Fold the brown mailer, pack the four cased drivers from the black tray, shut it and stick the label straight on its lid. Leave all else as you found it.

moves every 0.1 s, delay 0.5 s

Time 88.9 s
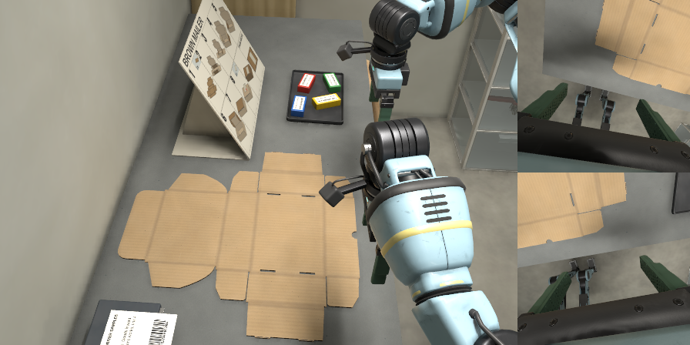C542 R567683489499600500503500600110e634627527 L549681394500600500502500600110e571656326

hold
R500497500 L500497500
R500491500e502488498 L500490500e499501504
R500482500e503477496 L501482500e501494505
R500475500500500501500e504473496 L501476500500500501500e503482503
R501472500e504473496 L500472500e504476503
R501474500e503473496 L500473500e504475502
R500476500e502474496 L500476500e504476501
R499479500e501476497 L500479500e503479501
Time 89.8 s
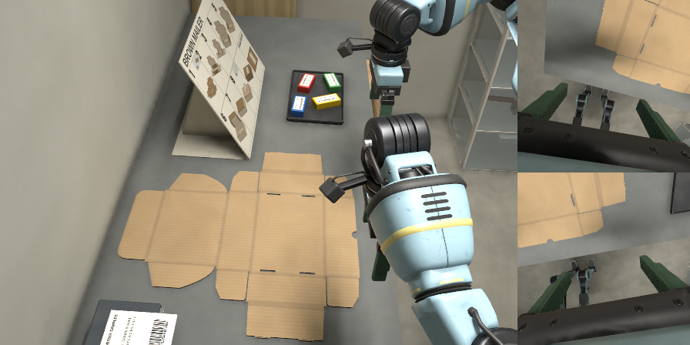C542 R567680489499600500503500600110e635625527 L550678394500600500502500600110e571656327

R500479500e501476497 L500479501e503479502
R500482500e501476497 L499481500e504480501
R500487500e499478498 L499488500e503483499
R499496500500500499500e498488499 L499497500500500499500
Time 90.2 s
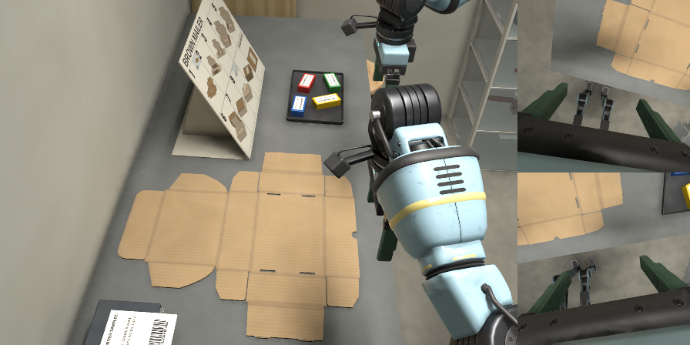C542 R567669489498600500503500600110e636613525 L550666394499600500502500600110e572647329

hold
hold
hold
hold
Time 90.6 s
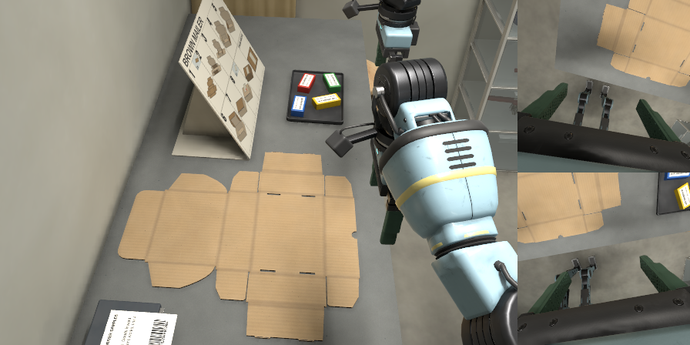C542 R567660489498600500503500600110e637603523 L550658394499600500502500600110e574638329

hold
R500499501
R500499503500499501500
R501499506500498501500
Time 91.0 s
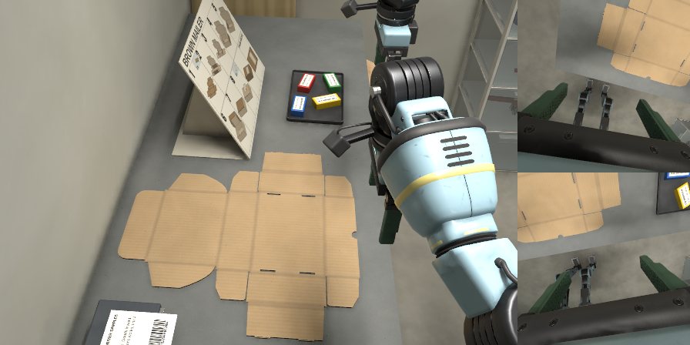C542 R567660489499600500503500600110e636600523 L549658394500600500502500600110e574636329

R502499508499497502500e508502505
R503499511498496502500e511503506
R504498514498494503500e513506508
R504499516499493503500e514509510
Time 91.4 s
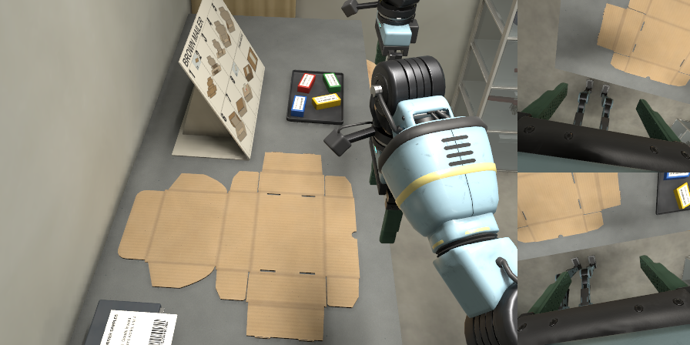C542 R567660489499600500503500600110e636600523 L549658394500600500502500600110e574636329

R504499517499491504500e516510511
R505501518498490504500e518513512
R506502518497489505500e519516513
R506504518497487506500e519519514
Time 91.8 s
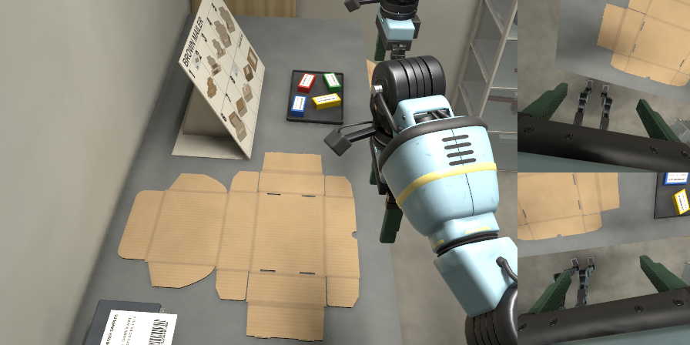C542 R568659493496600498497502600110e639601525 L549658394500600500502500600110e574636329

R506506517497485506500e519521514
R505508515497484507500e517524513
R504510512497482508500e515528512
R502512508498480508500e513531512
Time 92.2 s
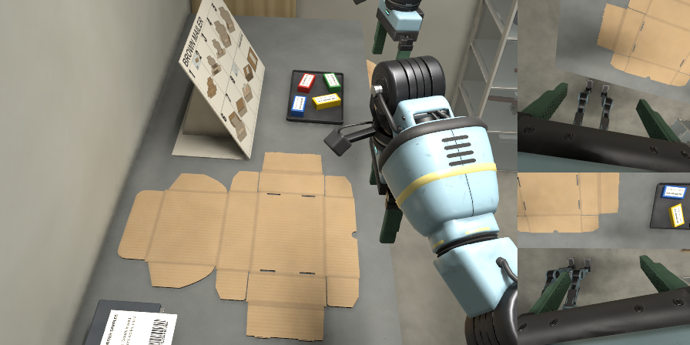C542 R570660501491599494483504599110e646606530 L549658394500600500502500600110e574636329

R500514504498478509500e509533511
R497515499498476510500e506535510
R495516494498474511500e501537508
R492515488499473512500e495539506
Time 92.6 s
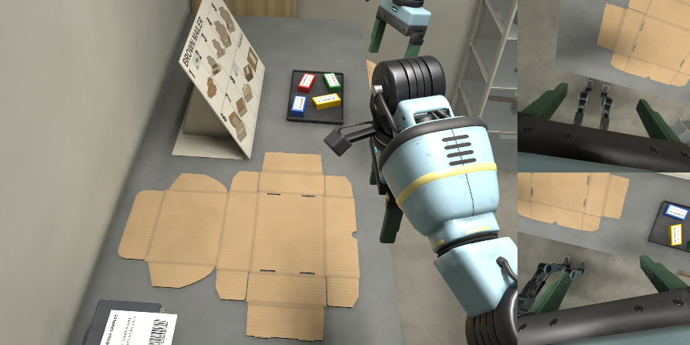C542 R572662508483597486461506592110e654615536 L549658394500600500502500600110e575636329

R488513483499473513500e491537504
R485510478499474514500e487536502
R481507474498477514500e481534500
R478503471498478514500e476531497
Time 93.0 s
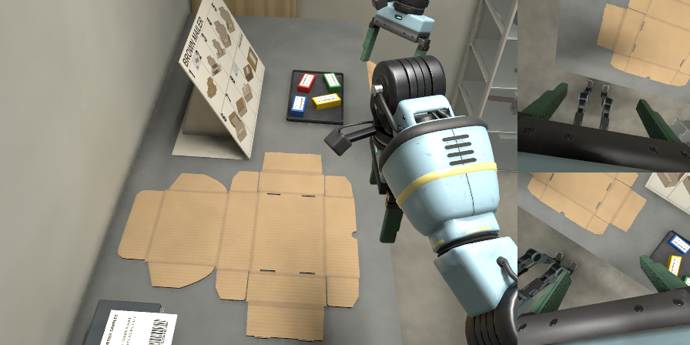C542 R572668509475594476432501573110e659630541 L549658394500600500502500600110e574636329

R476501465498478513500e471529495
R478507464498482508500e467525492
R483517466499488500500e467521490
R487524468501492494500e464517487
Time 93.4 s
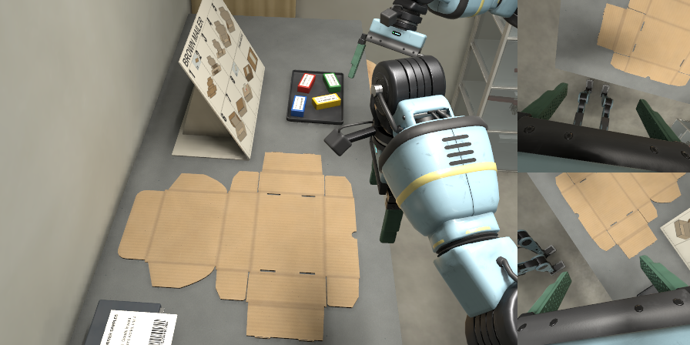C542 R566673501469588464410485541110e655646543 L549657394500600500502500600110e574636329

R489524468503493492500e464512486
R491523467504493492500e463507484
R492520468506493492500e464503483
R493516469508493493500e465499482
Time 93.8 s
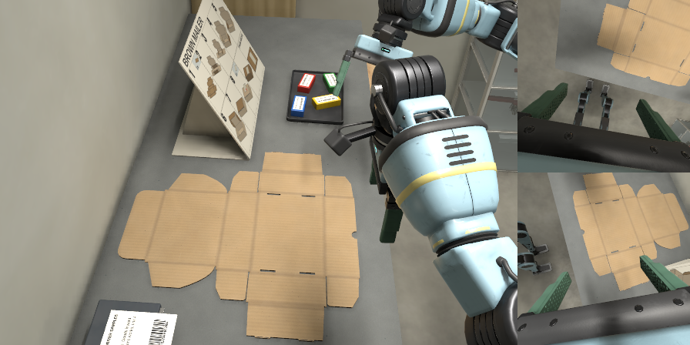C542 R557676487469582452405473515110e643658540 L549658394500600500502500600110e574636329

R494514471509493495500e466496481
R495512474510493496500e469493481
R495509477511493496500e471490481
R495507480512494497500e473488481
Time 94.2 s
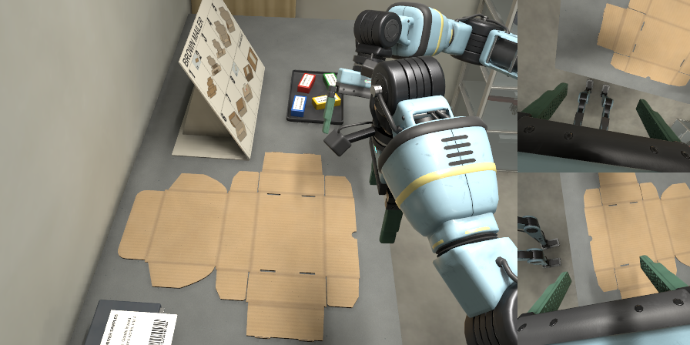C542 R552686473484587454401484504110e627664534 L549658394500600500502500600110e574636329

R496506484512494498500e475486481
R496504487512495499500e479486483
R496503489511496500500e481487483
R496502491511497500500e484488484
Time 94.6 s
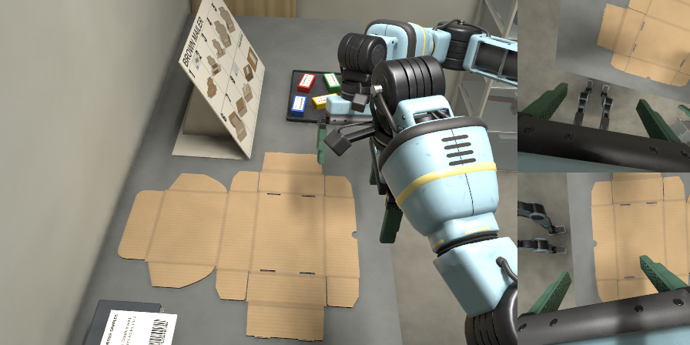C542 R550692461496594466401492491110e612663526 L549658394500600500502500600110e574636329

R496501494510497500500e486488485
R497500496509497501500e489488488
R497500497508498501500e491490490
R498499497506499501500
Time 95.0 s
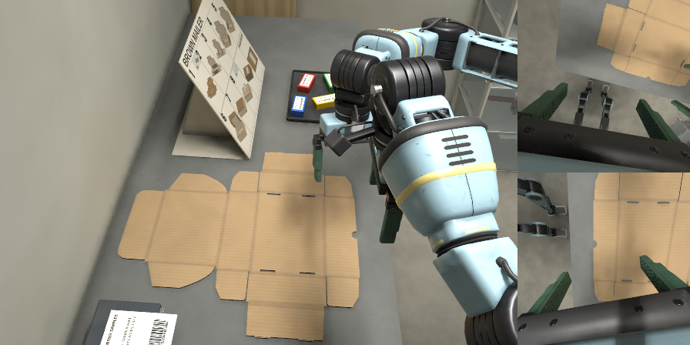C542 R548694454501598483402498482110e602657518 L549658394500600500502500600110e574636329

R498499499504499500500
R498499499503499500500e497494496
R499500500
R500500500
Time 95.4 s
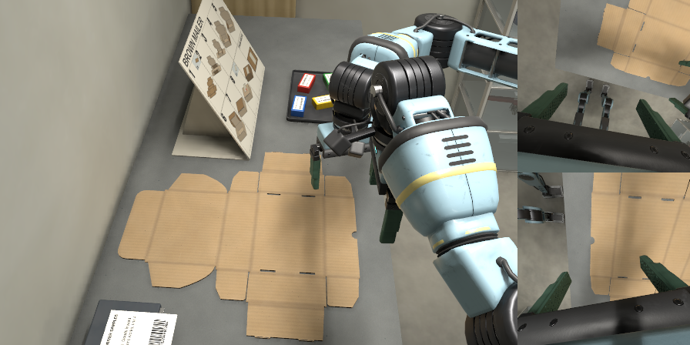C542 R546695451501600497402500478110e596652512 L549658394500600500502500600110e574636329

hold
hold
B501499500
B503495499
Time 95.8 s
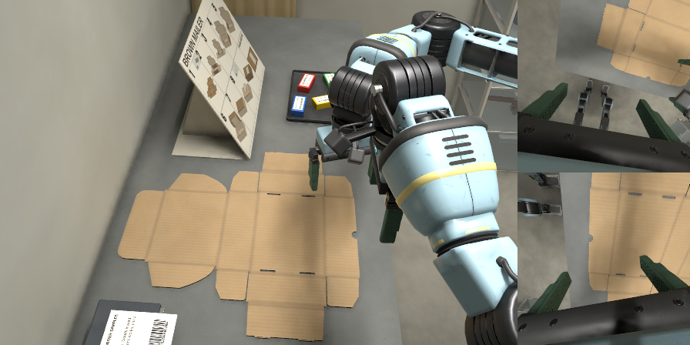C542 R545694451500600503403501477110e593649509 L549658394500600500502500600110e574636329

B506490498
B509483497
B512477497
B515472496
B517469495
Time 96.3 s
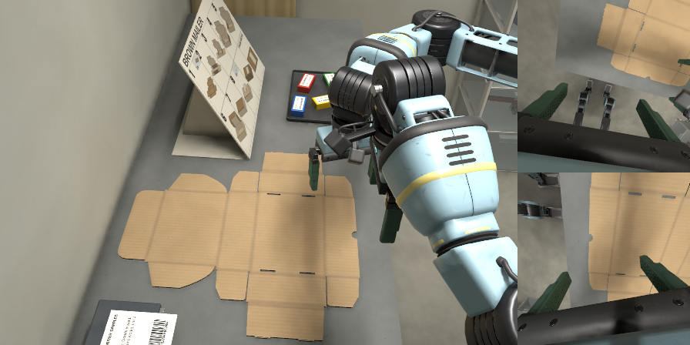C542 R545694451500600503403501477110e593649509 L549658394500600500502500600110e574636329

B519467495
B519465495
B519464495
B519465495
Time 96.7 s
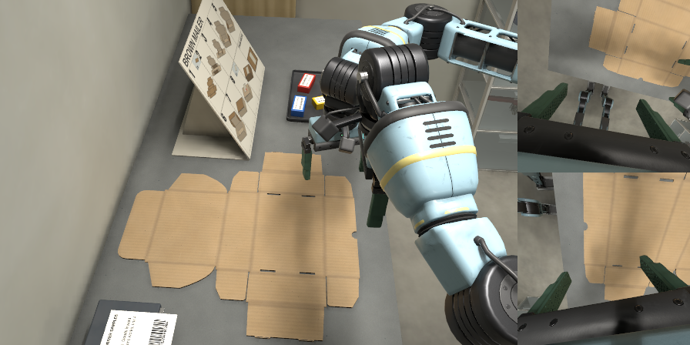C542 R542694460500600503403501478110e590649517 L545658403500600500503500600110e571636337

B518468495
B516471495
B514475496
B511480497
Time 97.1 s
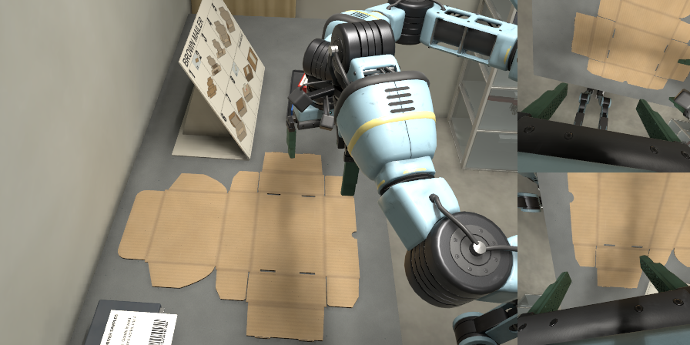C542 R535695477500600503402501479110e585649532 L537658420500600500505500600110e562636353

B508485498
B505491498
hold
hold
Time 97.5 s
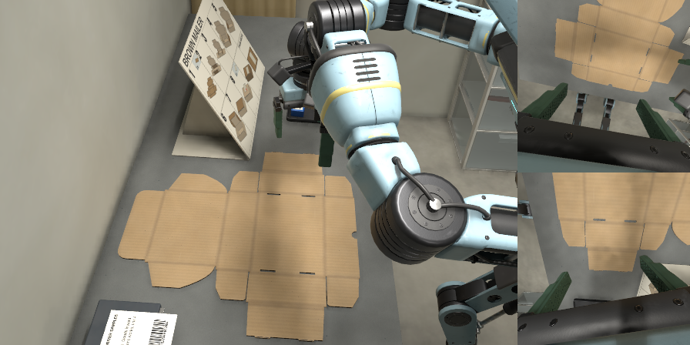C542 R529695493501600503402501481110e580649548 L531658436500600500506500600110e554636369

hold
hold
hold
hold
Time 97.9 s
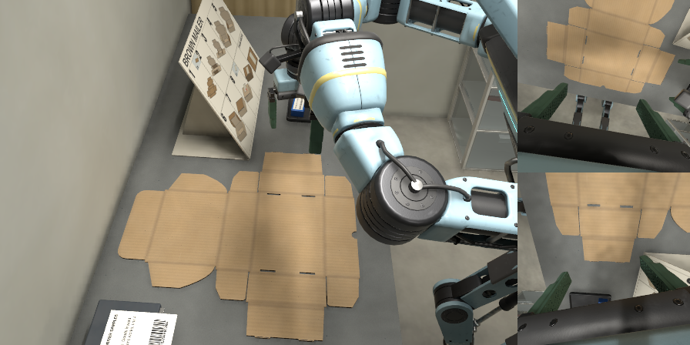C542 R527695500501600503402501481110e577649556 L528658443500600500507500600110e550636377

hold
R490508501500500500460 L494510492500507500460e500498491
R479517502500500500460 L486522485500514500460e501497480
R468526502500500500460 L478533476500521499460e503495471
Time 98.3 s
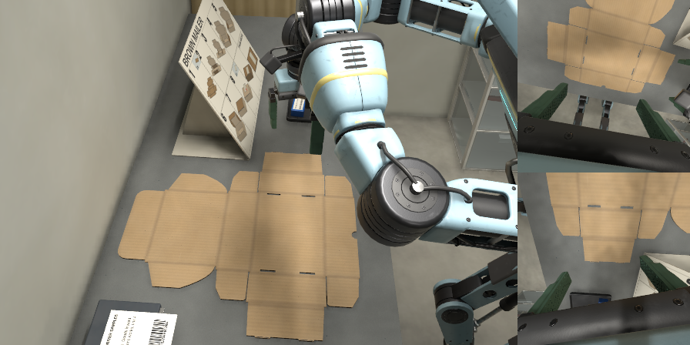C542 R527695499500600503402501481110e577649556 L528658442500600500507500600110e550636376

R461530502501500500460 L474540471500526499460e504495470
R459531503501500501460 L472543468500528500460e503504473
R462530504500500501460 L471545467499529500460
R468524504500500501460 L470546467499530500460
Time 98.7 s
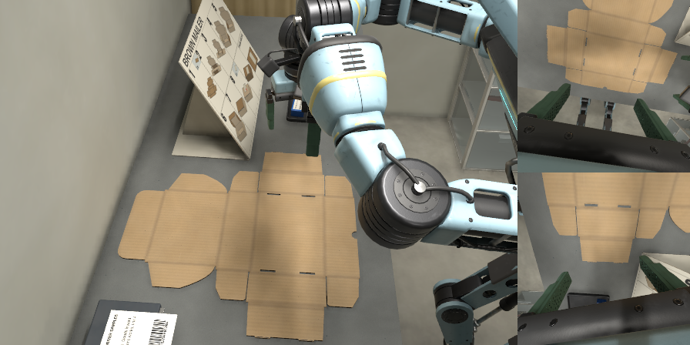C542 R524697500500600503402501482102e577649555 L527661441500600500514501599094e550635375

R476519502501500501463 L469547467500531499470
R487509501 L469546466500531500500
R496503500 L470546467499530500500e502520492
L472544468499529500500e502521495
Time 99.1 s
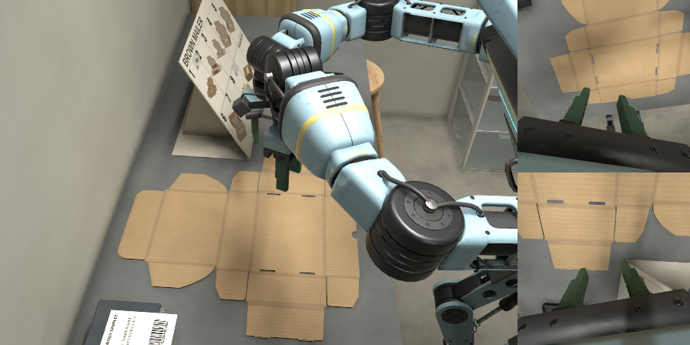C542 R508709501501600504402502481044e571654546 L515678428500600499550501587037e552635363

L474540472500527500500
L479533477500522501500
L484523483500516501500
L491512491499508501500
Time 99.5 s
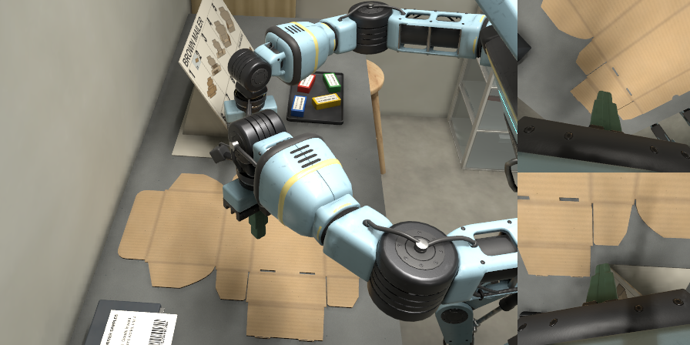C542 R500716502501600504402501482000e567658538 L502698413501600498583501556000e552646357

hold
L500500501500501500500
hold
hold
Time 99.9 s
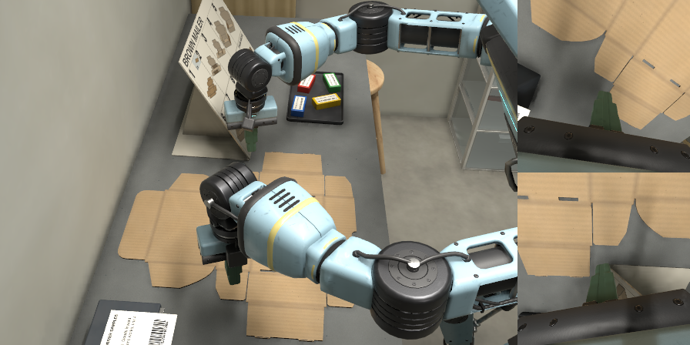C542 R500716502500600504402501481000e567658538 L492714402500600497597501523000e552654356

R499510499 L500510499
R499519497 L500520498
R499525496 L500527499
R498524496 L499526501
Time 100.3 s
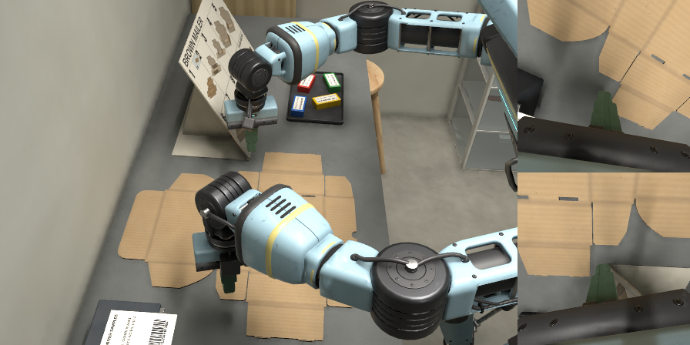C542 R500716502500600504402501482000e567658538 L491716400500600497598501518000e552656356

R499523496 L500523502
R499518497 L500519502
R500510495 L501511504
R499504494 L501504506
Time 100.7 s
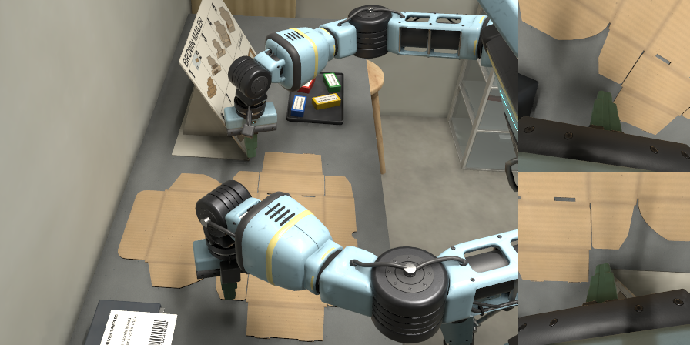C542 R499721501500600504402501482000e567660537 L491722400500600497598501518000e553658357

R499505492 L500503507
R499505490 L500503507
hold
R500505492
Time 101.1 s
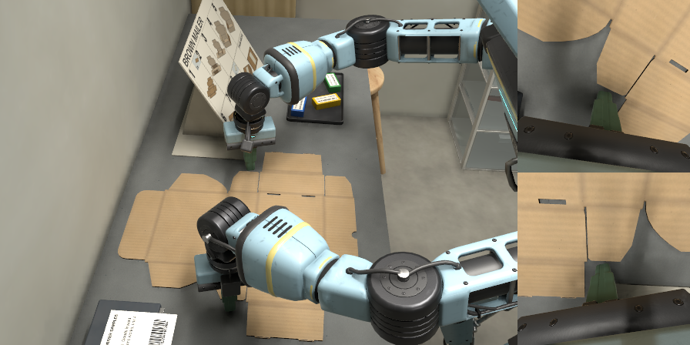C542 R499729500500600504402501482000e566664534 L491730400500600496598501518000e553663359

hold
hold
hold
R500497494 L500496505
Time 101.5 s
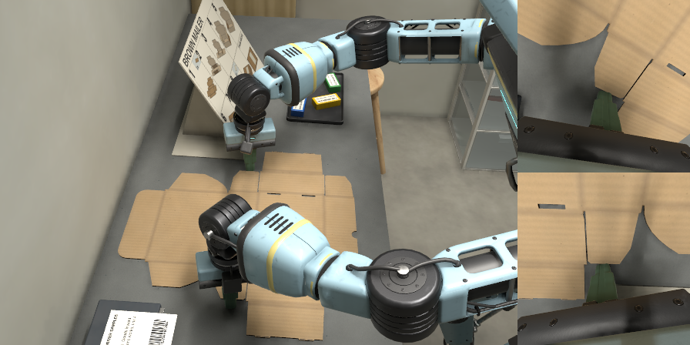C542 R499729499500600505402501482000e566665533 L491730402500600496598501519000e553664360

R500490495e499492503 L500489506
R499482494 L500482508e498488500
R500479491 L502479510
R500479487 L501478513
R499480484 L502481516
R499482480 L502483521
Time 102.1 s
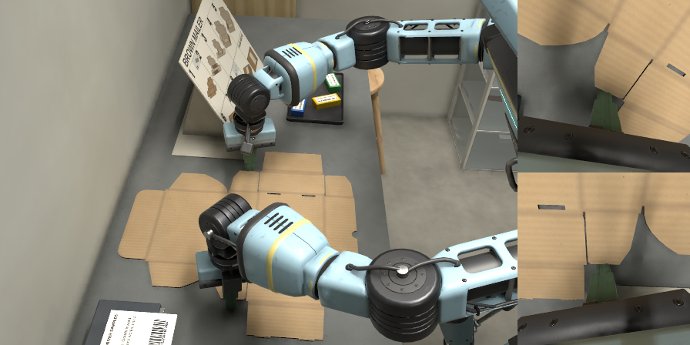C542 R499729499500600506402501482000e566664533 L491730402500600495598501519000e553664360

R498485476 L502486524
R498491474 L502491527
R498497473 L502496527
R498499474 L502498525
